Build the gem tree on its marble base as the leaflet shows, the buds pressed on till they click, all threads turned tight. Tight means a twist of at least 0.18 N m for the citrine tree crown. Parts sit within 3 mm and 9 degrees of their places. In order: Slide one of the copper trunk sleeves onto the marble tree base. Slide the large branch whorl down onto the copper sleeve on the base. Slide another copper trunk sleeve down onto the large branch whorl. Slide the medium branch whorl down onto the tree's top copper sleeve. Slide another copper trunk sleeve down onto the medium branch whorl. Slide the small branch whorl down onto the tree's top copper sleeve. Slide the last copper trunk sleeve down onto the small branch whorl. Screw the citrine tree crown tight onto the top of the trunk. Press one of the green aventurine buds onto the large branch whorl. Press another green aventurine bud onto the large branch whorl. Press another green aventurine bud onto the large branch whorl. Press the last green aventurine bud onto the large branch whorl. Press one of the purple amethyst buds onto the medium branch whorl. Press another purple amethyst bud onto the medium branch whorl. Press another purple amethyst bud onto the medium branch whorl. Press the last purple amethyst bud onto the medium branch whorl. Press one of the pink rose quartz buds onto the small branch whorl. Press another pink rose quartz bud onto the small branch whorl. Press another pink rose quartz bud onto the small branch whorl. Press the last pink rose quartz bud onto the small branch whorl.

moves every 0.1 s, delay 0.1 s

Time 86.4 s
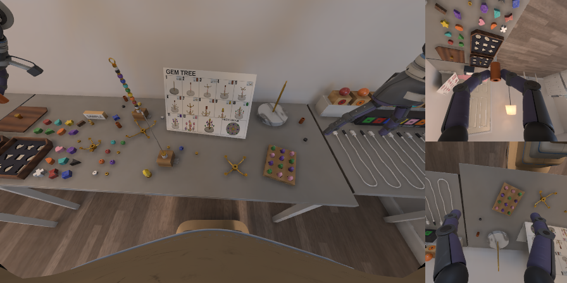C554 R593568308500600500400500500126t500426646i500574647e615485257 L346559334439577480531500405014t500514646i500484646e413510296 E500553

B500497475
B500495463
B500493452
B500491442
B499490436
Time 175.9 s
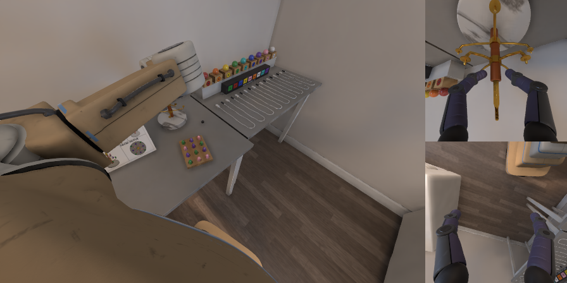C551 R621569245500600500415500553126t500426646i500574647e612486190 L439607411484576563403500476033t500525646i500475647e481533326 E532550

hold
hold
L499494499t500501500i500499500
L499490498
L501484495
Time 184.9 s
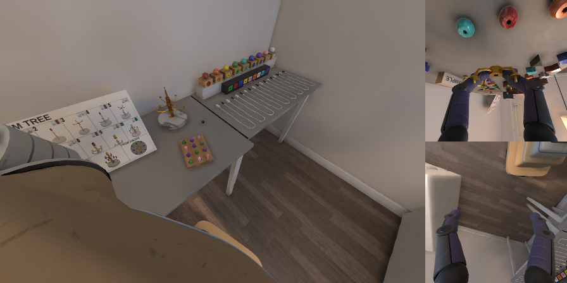C551 R621569245500600500415500553126t500426646i500574647e613486192 L305628225445577468551500414019t500518646i500482646e371544286 E532550

L518467541500498500500t500486495i500520492
L520466544500497499500t500484493i500523490
L520466544t500482492i500526488
L520467544500498500500t500481491i500528486
L520468543500498500500
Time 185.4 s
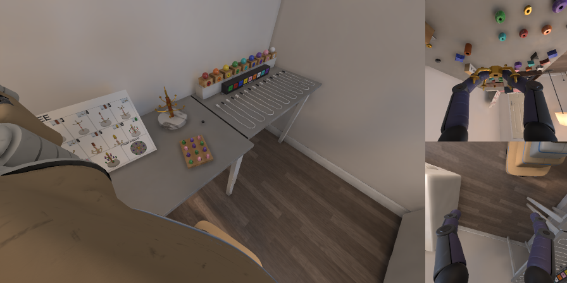C551 R621569245500600500415500553126t500426646i500574647e613486192 L316609250446577465554500416018t500517645i500483646e384536313 E532550

L520467545t500481492
L518468544e538496533
L517469546500502499500
L515472546500505499500
L514472548501508499500
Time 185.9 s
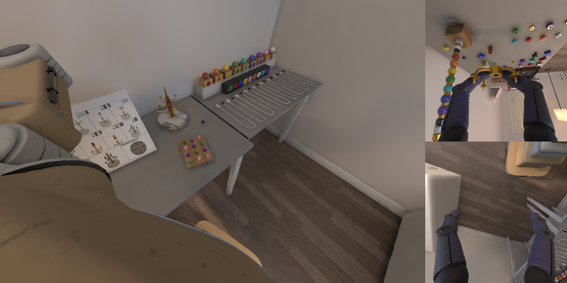C551 R621569245500600500415500553126t500426646i500574647e613486191 L325594273445577467552500414018t500517646i500483646e405533330 E532550

L513473548501510500500
L514473549500511500500
L513473548500511500500
L513473548500511499500
L513473549501511499500
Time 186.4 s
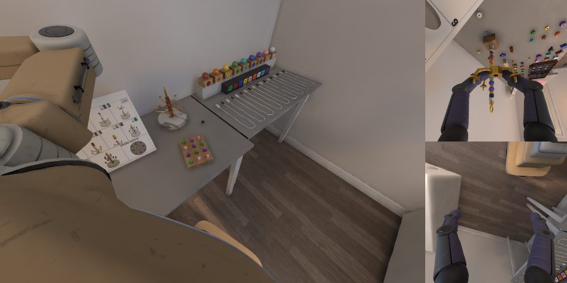C551 R621569245500600500415500553126t500426646i500574647e612486191 L332580300440577478534499406018t500517646i500483646e423526336 E532550

L513473549501511500500
L512473548500511500500
L513474548500511500500
L514474548501511500500
L517478545501511500500
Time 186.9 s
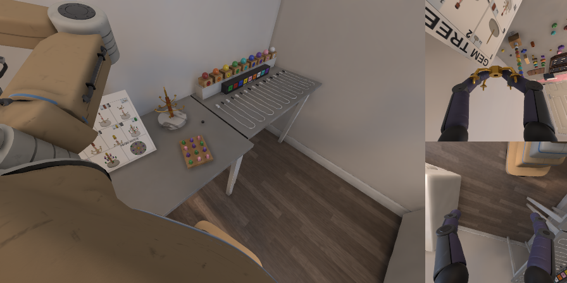C551 R621569245500600500415500553126t500426646i500574647e612486191 L340565330437577492512500401018t500517646i500483646e436518336 E532550

L521481544500511500500e521494499
L528488540500510500500
L535494538500510500500t500487495i500521492
L541498537501511500500t500489496i500518493
L543501534501510500500t500492497i500513495
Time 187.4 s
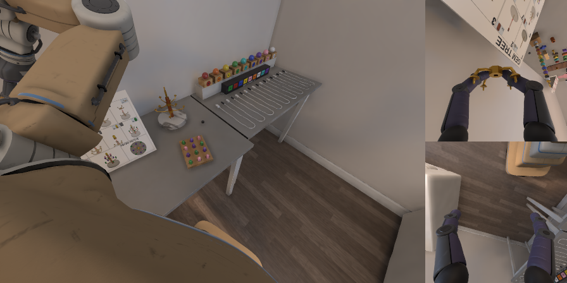C551 R621570245500600500415500553126t500426646i500574647e612486191 L358562353436577505492500400018t500517646i500482646e451517335 E532550

L544502533500510500500e537495490
L544502534500510500500e536485485
L543501534501510500500e531479482
L544502534501510500500e526480482
L544502534500510500500e519483484
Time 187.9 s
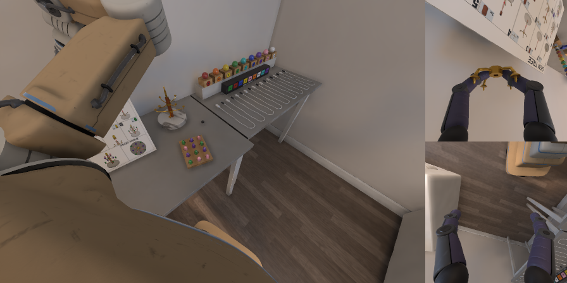C551 R621569245500600500415500553126t500426646i500574647e612486191 L380563370438577515476500403019t500518646i500482646e469510328 E532550

L545502536500510500500e516486485
L545502535501510500500e511488488
L544502534501510500500e507490491
L544503535500510500500e504495495
L544505534500510499500e502499498
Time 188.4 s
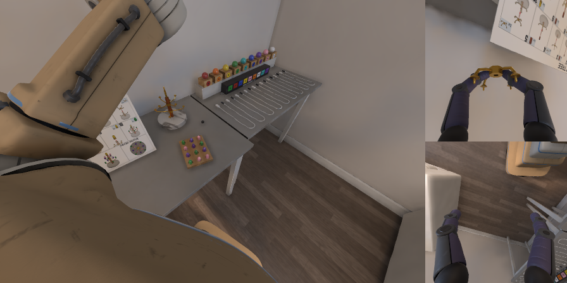C551 R621569245500600500415500553126t500426646i500574647e612486191 L404565390441576526458499409019t500518646i500482646e475504322 E532550

L543510531501508499500e500502501
L543515528501506500500t500490497i500515495e500507504
L542522525500505500500t500491497i500513495e499512507
L540526523e498518510
L537526520501502499500t500489496i500516494e498522511
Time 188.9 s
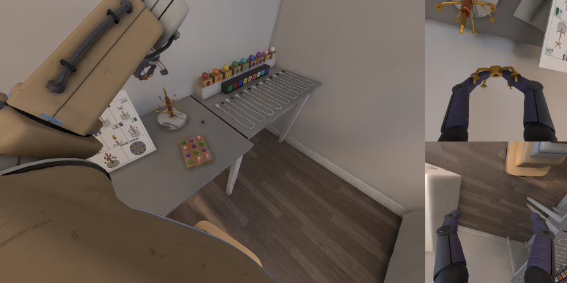C551 R621570245500600500415500553126t500426646i500574647e612486190 L431577407445577532449499414019t500518646i500482646e474509324 E532550

L532523516t500490497i500514495e498523511
L521515510t500490496i500515494
L513509506500501500500t500491497i500513495
L506504502
hold
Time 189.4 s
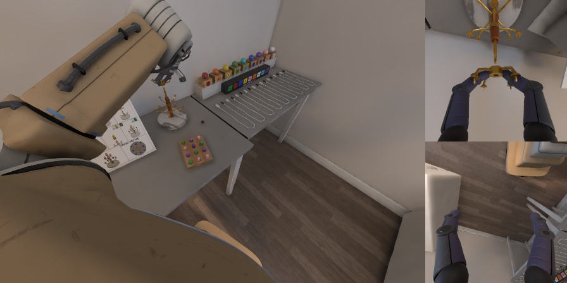C551 R621570245500600500415500553126t500426646i500574647e612486190 L440584412445577533448500414019t500518646i500482646e474517327 E532550

hold
hold
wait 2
L498498498
hold
hold
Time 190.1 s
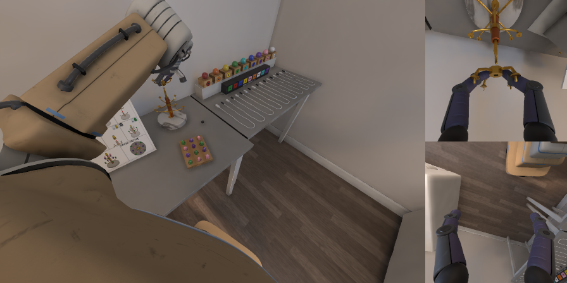C551 R621570245500600500415500553126t500426646i500574647e612486190 L439584412445577533448500415019t500518646i500482646e474517327 E532550

L499499498
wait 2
L498500499
L498501499500501500500
L498503498
L499504498
L499507498
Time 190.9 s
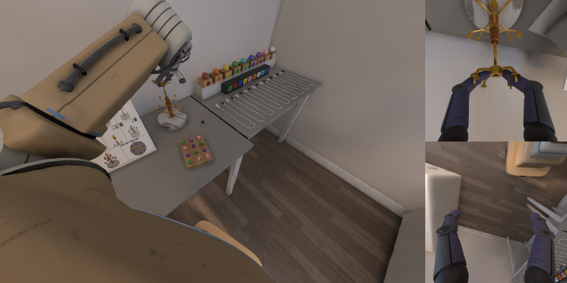C551 R621570245500600500415500553126t500426646i500574647e612486190 L439586412445577534447500415019t500518646i500482646e474517327 E532550

L499509499
L499511499
L499511499
L499510498
L499508498
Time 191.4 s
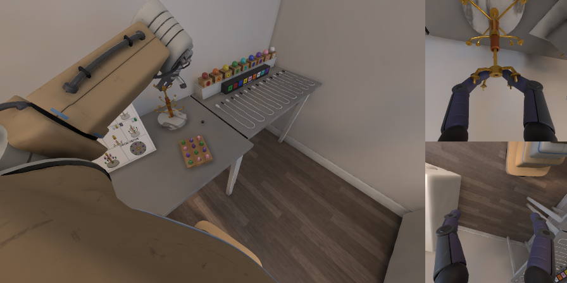C551 R621570245500600500415500553126t500426646i500574647e612486190 L439592411445577534447500415019t500518646i500482646e474521328 E532550

L499504499
hold
hold
hold
L499512498
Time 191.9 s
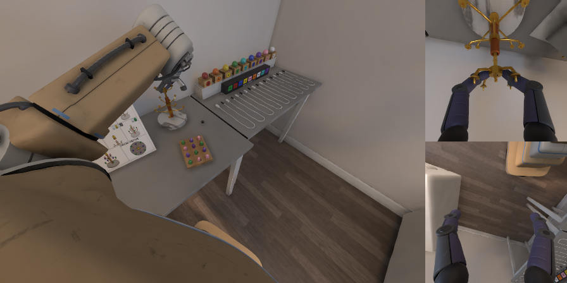C551 R621570245500600500415500553126t500426646i500574647e612486190 L439593412445577534447500415019t500518646i500482646e474522329 E532550

L499524498
L499521499t500490496i500515494
L500511498t500488495i500519493
L500503498t500491497i500514496
Li500514495
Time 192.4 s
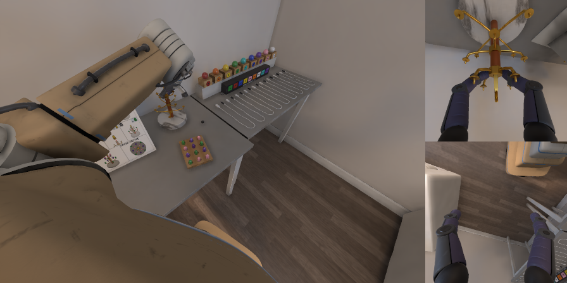C551 R621570245500600500415500553126t500426646i500574647e612486190 L439601412445577534447500415019t500517646i500482646e473527330 E532550

Lt500491496i500516494
Lt500488495i500519493
Lt500490496i500515494
Lt500497499i500505498
Lt500501500i500499500
Lt500503500i500497500
Lt500505500i500495500
L499499499t500508500i500493500
hold
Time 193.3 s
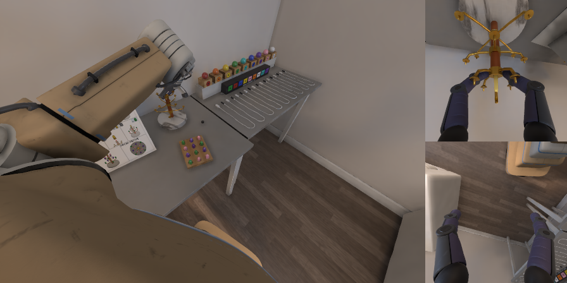C551 R621570245500600500415500553126t500426646i500574647e612486190 L439602411446577534447500415027t500522646i500478647e473527330 E532550

Lt500503500i500498500
hold
hold
L499494498t500497499i500504499
L499489498t500494499i500509498
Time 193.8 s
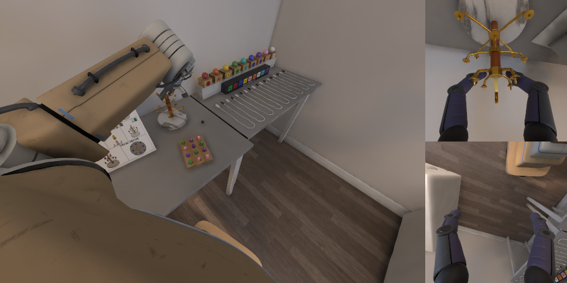C551 R621570245500600500415500553126t500426646i500574647e612486190 L439601411445577534447500415032t500525646i500476646e473526330 E532550

L500482498t500498499i500503499
L501476498t500501501i500498501
L504472495t500503501
L507472490
L506474482
